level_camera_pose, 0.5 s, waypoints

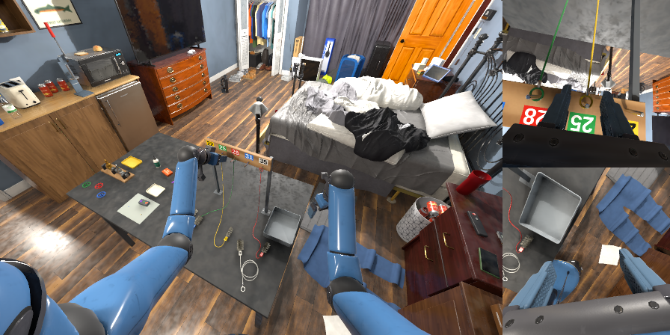R 293 684 448, 2 99 14, 96 -5 26, 94. L -148 597 687, 36 63 69, -89 0 46, 44. Base. Camera 975, 0 70 72, 100 0 0
R573671362502599514596495526094 L463649422536563569411500546044 B500500500

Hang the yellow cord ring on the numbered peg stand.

L464649423535562570411499545014
